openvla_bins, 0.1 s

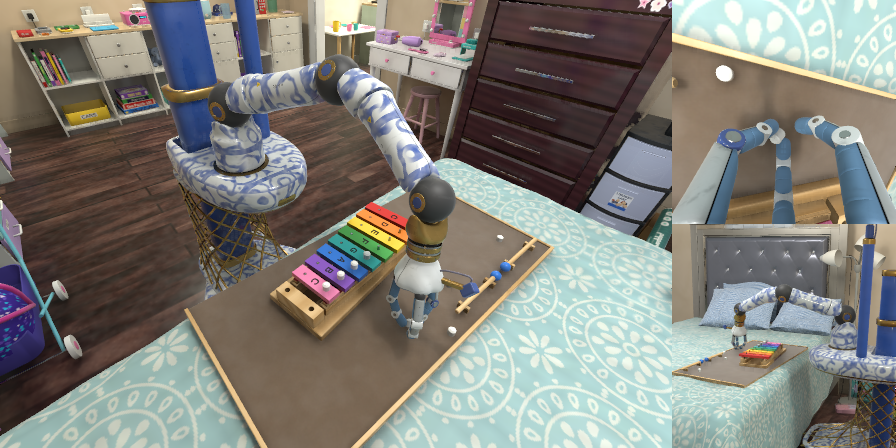R 145 193 626, -6 93 37, -91 10 -39, 20, tips 0 -16 149, 20 12 146, -13 7 147. Base. Camera 597, 1 -77 -64

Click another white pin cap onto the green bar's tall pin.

129 124 133 145 130 126 8 128 128 128 128 128 128 128 128 128 128 128 128
